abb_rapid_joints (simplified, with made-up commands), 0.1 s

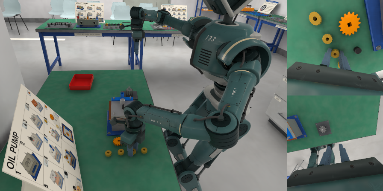R joints 100 64 -85 116 -79 101 -127, 391 -277 260, 0 0 -100, 0 -100 0, 26. L joints 62 51 -81 96 71 -78 6, 461 261 14, 1 -1 -100, -63 -77 0, 25. Torso joints 385. Base. Camera 526 830 638, -15 -84 -52, -99 14 4
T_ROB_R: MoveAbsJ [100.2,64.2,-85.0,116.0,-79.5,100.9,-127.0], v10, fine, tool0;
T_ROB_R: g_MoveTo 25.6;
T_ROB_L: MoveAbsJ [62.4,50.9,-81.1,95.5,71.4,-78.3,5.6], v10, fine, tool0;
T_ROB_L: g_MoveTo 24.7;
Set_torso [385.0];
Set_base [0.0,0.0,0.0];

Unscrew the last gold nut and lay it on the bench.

T_ROB_L: MoveAbsJ [62.5,50.6,-81.3,95.3,71.3,-78.8,5.8], v20, fine, tool0;
T_ROB_L: g_MoveTo 37.7;
Set_base [-0.1,-0.1,0.0];
